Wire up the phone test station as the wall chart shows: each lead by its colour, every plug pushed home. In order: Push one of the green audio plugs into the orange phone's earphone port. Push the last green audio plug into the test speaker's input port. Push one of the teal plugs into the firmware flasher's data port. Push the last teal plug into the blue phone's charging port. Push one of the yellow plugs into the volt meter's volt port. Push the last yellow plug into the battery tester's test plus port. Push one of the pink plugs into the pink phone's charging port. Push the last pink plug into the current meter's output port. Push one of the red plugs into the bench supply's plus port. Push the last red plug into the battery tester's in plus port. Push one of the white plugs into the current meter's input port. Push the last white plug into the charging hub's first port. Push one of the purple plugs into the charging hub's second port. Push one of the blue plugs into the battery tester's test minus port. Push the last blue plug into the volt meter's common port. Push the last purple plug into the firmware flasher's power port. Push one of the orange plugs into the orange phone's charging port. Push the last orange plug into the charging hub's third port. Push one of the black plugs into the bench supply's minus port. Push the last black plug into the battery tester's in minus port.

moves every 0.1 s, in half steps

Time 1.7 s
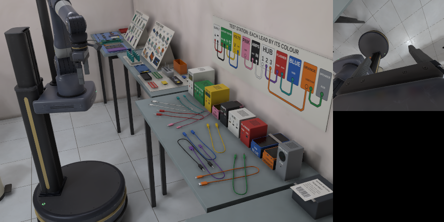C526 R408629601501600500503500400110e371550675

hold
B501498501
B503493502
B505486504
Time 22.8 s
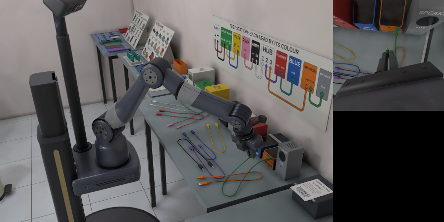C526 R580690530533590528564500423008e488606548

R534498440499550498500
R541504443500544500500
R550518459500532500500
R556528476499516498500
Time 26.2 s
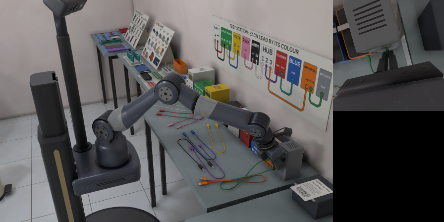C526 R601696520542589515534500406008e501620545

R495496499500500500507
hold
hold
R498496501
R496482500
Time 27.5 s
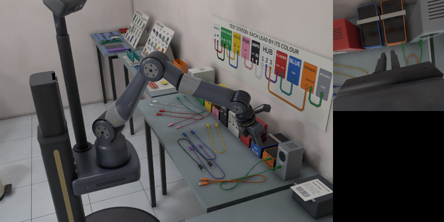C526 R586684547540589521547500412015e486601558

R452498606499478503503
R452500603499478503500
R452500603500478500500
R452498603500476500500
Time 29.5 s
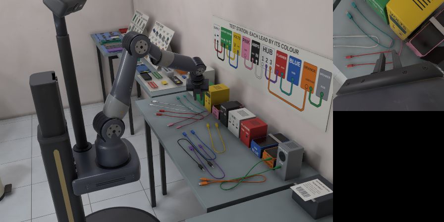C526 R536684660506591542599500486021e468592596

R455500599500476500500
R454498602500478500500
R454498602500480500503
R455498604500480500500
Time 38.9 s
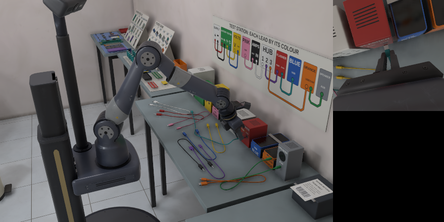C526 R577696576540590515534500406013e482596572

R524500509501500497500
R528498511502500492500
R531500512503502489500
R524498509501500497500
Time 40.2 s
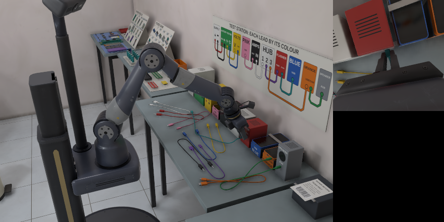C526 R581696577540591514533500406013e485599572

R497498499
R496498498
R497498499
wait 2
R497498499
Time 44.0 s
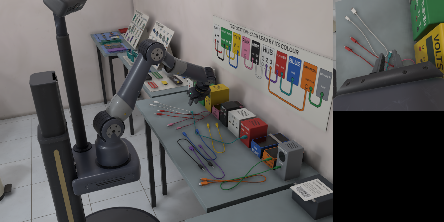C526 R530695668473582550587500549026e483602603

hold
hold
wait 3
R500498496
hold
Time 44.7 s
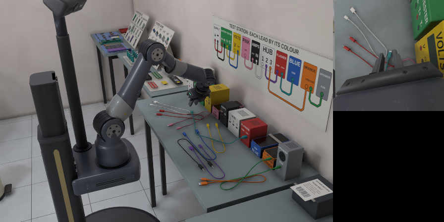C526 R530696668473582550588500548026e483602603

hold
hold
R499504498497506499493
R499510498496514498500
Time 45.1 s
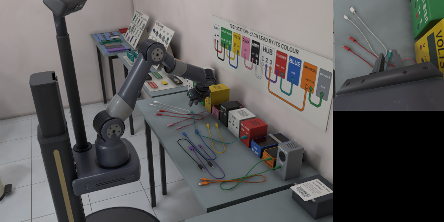C526 R530696667474583549588500547022e483602603

R497510499493522497500
R497510499492526495500
R497510499491528496500
R498508497492528498500
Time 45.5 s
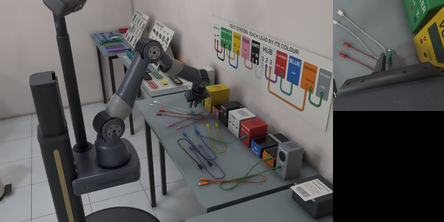C526 R530699668485586548596500530019e479600603

R498508497492528498500
R498510497492530498500
R497510499492528498500
R497514499492524498500
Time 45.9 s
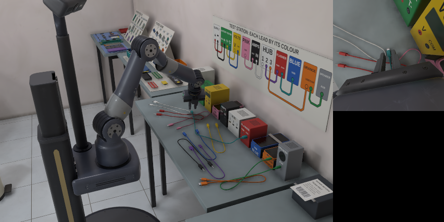C526 R530701667496589545600500508019e475598603

R499522498495516499500
R499526498497506499500
R499522498
R499514498
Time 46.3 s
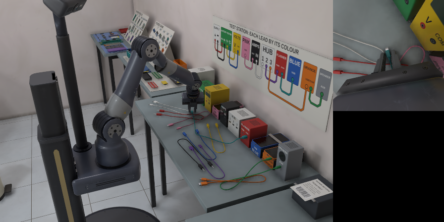C526 R530707667499591542600500501019e476599605

R499506498
hold
R499506498500500500481
hold
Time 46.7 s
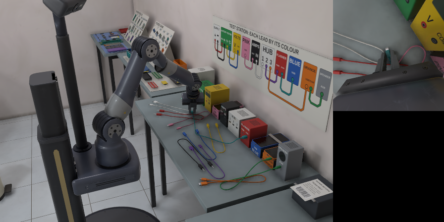C526 R529707667499590543600500501012e476599605

hold
hold
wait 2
R502490499
R502470496
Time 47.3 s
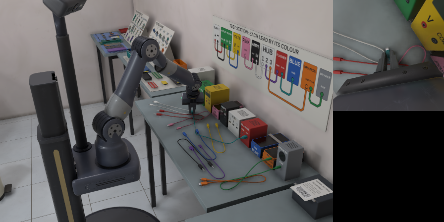C526 R530706667499590543600500501011e476599605

R502438492
R505418481
R517432450500506500500
R529460424500516500500
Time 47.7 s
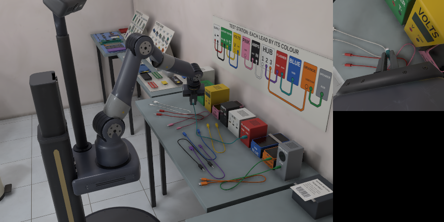C526 R532692662500591543600500499011e470594598

R535482411503522501500
R536494408503524501500
R536498408502528499500
R536498408499530498500
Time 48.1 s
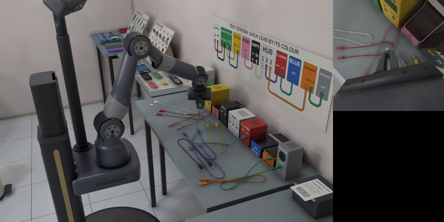C526 R540690643508590544598500481011e469591590

R534498412500530500500
R535498414502532499500
R535498414502534499500
R533498415502534499500
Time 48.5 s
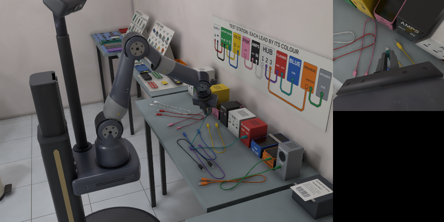C526 R547690624519589541591501458011e468589583

R536498416501534497500
R534498417501534497500
R535498414502534499500
R533498415502534499500
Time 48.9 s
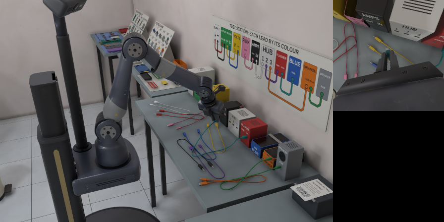C526 R555689605529588537577501437011e468589578

R536498416501534497500
R535498414501534497500
R535498414499532498500
R535498414499530498500
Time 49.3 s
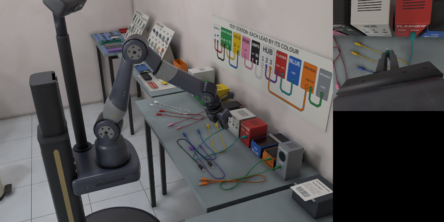C526 R563689586539588529559500419011e470590573

R536498413501530497500
R537498410501528497500
R540500411499526498500
R545504415499524498500
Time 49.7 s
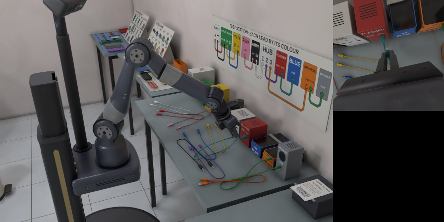C526 R571689567545587520541500409011e474592568

R552518439499516498500
R555528467500508500500
R542528491
R525520503
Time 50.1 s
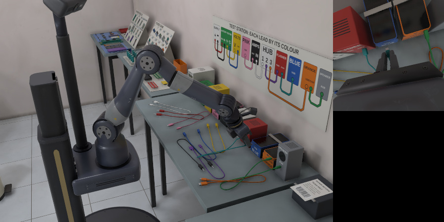C526 R582694558546587517533501406011e484598564

R510508505
hold
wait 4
R498500501
hold
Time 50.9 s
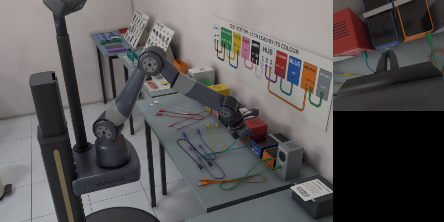C526 R583696559546587517534500406011e485599564

hold
hold
R503498501
R508498502
R512498504501500497500
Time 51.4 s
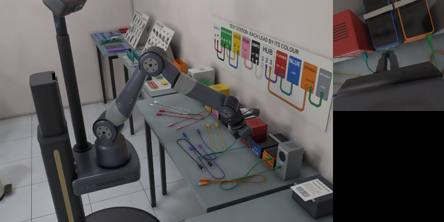C526 R585696560547587517534500406011e486600564

R516498507
R521498508502500492500
R527500510503500489500
R524498509502500499500
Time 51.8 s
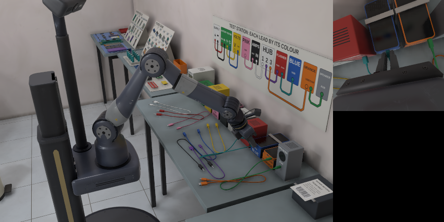C526 R587696560549586517533500406011e487601564

R516496507496500509500
R516496507498500501500
R516498507503500489500
hold
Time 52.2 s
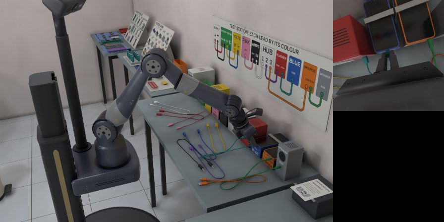C526 R587696560546587517533500406011e488602564

hold
R504498502
R496498500
R496498500
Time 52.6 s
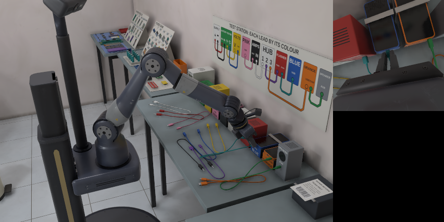C526 R587696560548586517533500406011e487601564

R496498500
hold
hold
R496496500500500500510
R496496500500500500507
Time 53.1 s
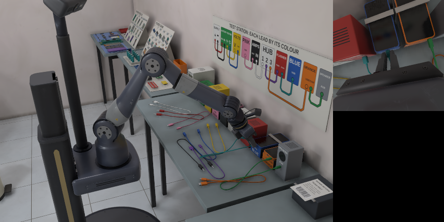C526 R587696560548586517533500406016e487601564

hold
hold
R497490499
R495476499
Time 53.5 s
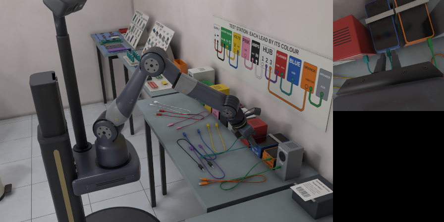C526 R587694560548586517533500406018e486600564

R486458508500496500500
R472444526500492500500
R460450550501484502500
R454474567499472503500
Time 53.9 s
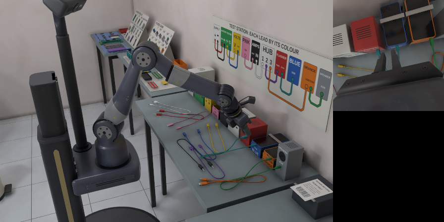C526 R580684568546586521542500409018e479595567

R455492576499462503500
R454500579499456503500
R455500573498454504500
R457500572498454504500
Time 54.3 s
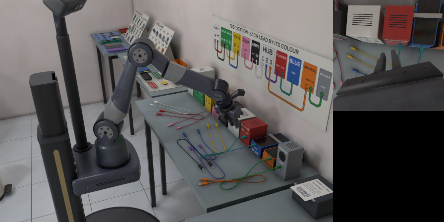C526 R571684584535587533569499427018e475592571

R457498572498452504503
R458498570498452504500
R458500570498452504500
R457500572497452502500
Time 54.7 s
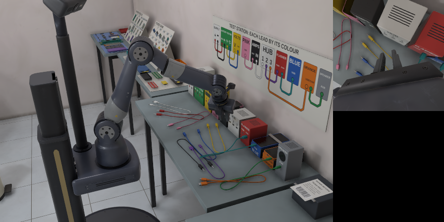C526 R562684600520589541590500457021e474592575

R457500572498452501500
R457498572498454501500
R456502575497458502500
R456506578497460502500
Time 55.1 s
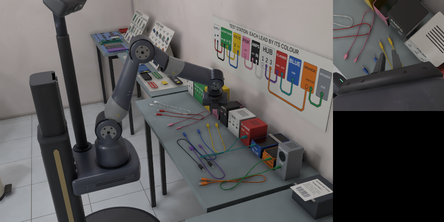C526 R552684617505590543599500489021e474592580

R460522566498468501500
R470546548500482500500
R481554527
R492542510
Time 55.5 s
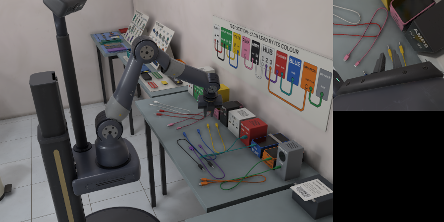C526 R547694626499590543600500501021e477594585

R497522499
R499508498
hold
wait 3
R499500498500498500500
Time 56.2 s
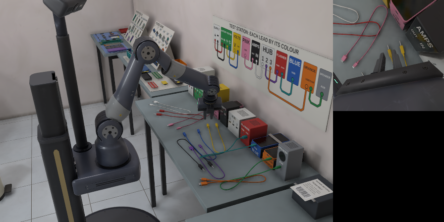C526 R547696626500590543600500501021e478595585

R501500497
R502498499
hold
hold
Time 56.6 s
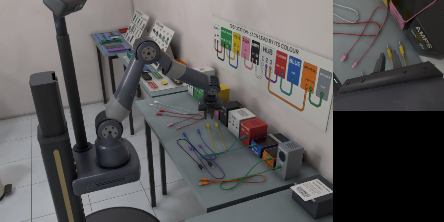C526 R547696626499590543600500502021e478595585

hold
R497510499
R496524498
R497534499
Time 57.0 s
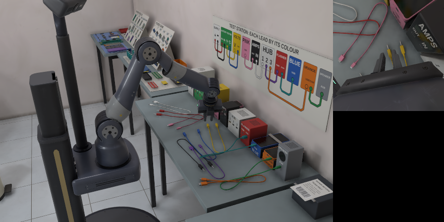C526 R547699626499590543600500501021e479596586

R497538499500498500500
R497536499
R499530498
R499520498
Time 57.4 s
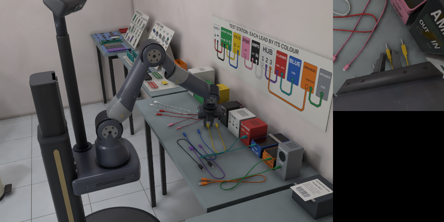C526 R547707626499590543600500502021e483598587

R499512498
hold
R499502498500500500479
hold
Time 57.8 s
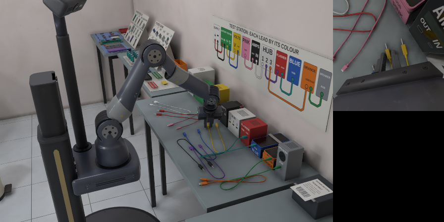C526 R547707626499590543600500502013e484599587

hold
hold
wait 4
R497490499
R497470499
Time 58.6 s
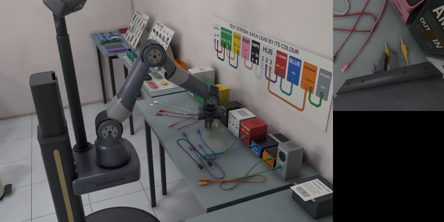C526 R547707626499590543600500502010e484598587

R499440498
R497420502500502500500
R489432525500512500500
R483454550500526500500
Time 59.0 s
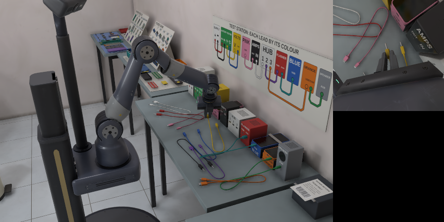C526 R546693628501590543600500498010e476594586

R480478556500538500500
R481492553502544499500
R482496552502548499500
R485498549502548499500
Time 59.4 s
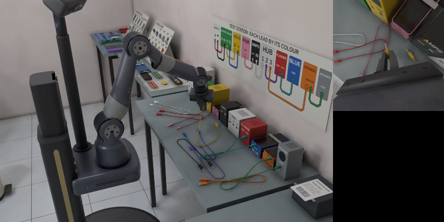C526 R542690641514590540594500467010e468590589

R484498547502550499500
R484496547500552500500
R484496547500552500500
R486498546502550499500
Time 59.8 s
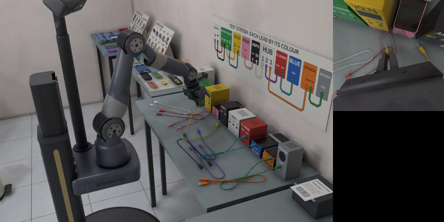C526 R538690652528591532575500434010e462589594

R484498547502550499500
R484498551502550499500
R487502557500548500500
R493508558500544500500
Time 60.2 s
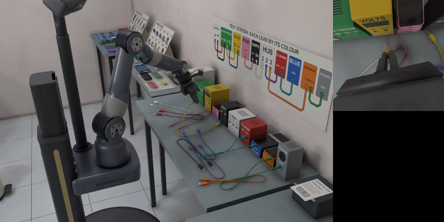C526 R535690663538590520547500412010e461591602

R509518553502530499500
R525528546503514501500
R527526526
R521518511500502500500
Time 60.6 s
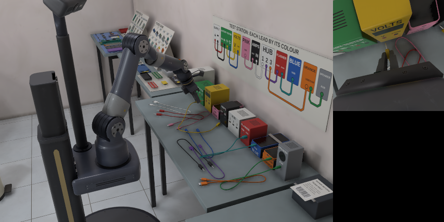C526 R539695673540591514534500406010e466597611

R510506501
hold
hold
hold
hold
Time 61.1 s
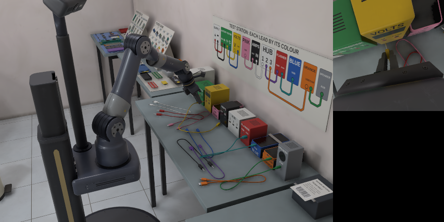C526 R540696673540590514533500406010e467598612

R504498500
R509498504501500502500
R515500505
R516498504500500500500
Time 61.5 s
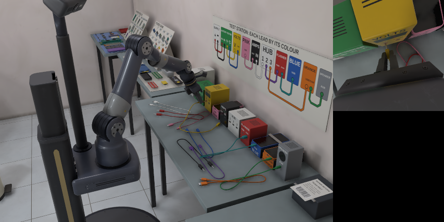C526 R542697674539591514533500406010e469599613

R516498504
R521500508501500497500
R526500508504500491500
R528500509505500490500
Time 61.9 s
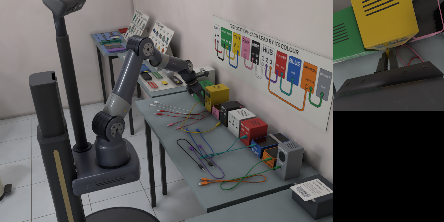C526 R545697675542590514533499405010e470600614

R526498508502500499500
R521496508498500508500
R517498506
R517500506505498492500
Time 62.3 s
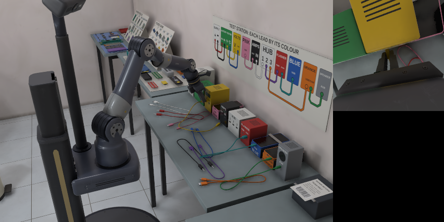C526 R546696675537592512533500405010e472601615

R517500506505498490500
hold
hold
R508500502
R499500498
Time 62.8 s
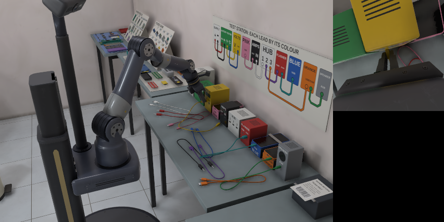C526 R546696675539591514533500406010e471601614

R496500498
hold
hold
R499498498500500500510
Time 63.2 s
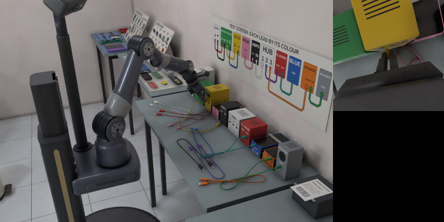C526 R546697675541590514533500406010e471600614

R499498498500500500507
hold
R498498497
R496490498
